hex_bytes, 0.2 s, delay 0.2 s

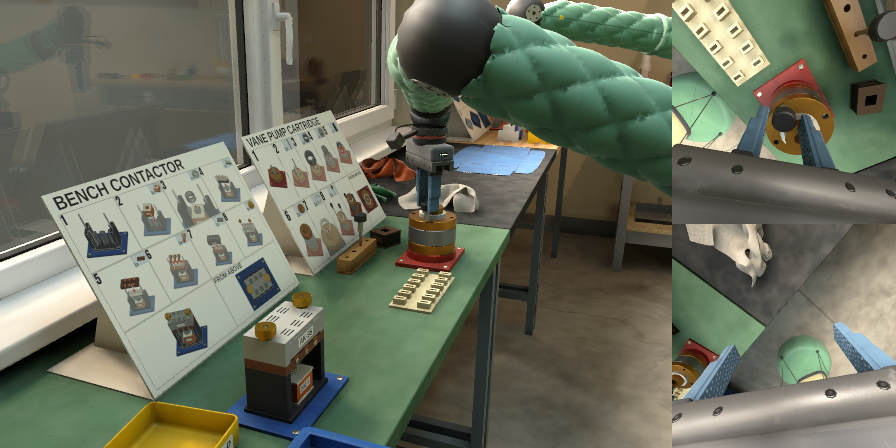R 438 194 1559, 0 100 -1, 87 0 49, 110. L 177 342 1215, 0 100 0, -34 0 94, 35. Camera 474, 0 30 95, 100 1 0

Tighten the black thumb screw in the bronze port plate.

800800800800800800000800800800800800800FEF
